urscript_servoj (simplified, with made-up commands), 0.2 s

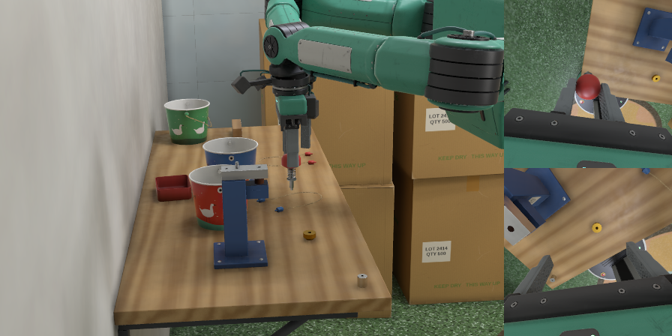R joints 98 38 -103 120 -89 80 -64, 474 -126 218, 0 -1 -100, -56 -83 0, 110. L joints 99 37 -93 105 -83 90 -123, 562 142 292, -1 0 -100, -18 -98 0, 34. Torso joints 692. Base. Camera 942 1497 734, -21 -93 -31, -97 23 -3
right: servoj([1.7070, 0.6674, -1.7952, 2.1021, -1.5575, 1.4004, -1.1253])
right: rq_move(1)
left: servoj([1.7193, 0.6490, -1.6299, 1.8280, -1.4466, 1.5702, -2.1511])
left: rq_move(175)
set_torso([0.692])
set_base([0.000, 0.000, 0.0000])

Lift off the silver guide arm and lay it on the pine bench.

right: servoj([1.7787, 0.6176, -1.7713, 1.9797, -1.4519, 1.4372, -0.8177])
left: servoj([1.7257, 0.6488, -1.6258, 1.8258, -1.4397, 1.5766, -2.1526])
left: rq_move(198)
set_torso([0.688])
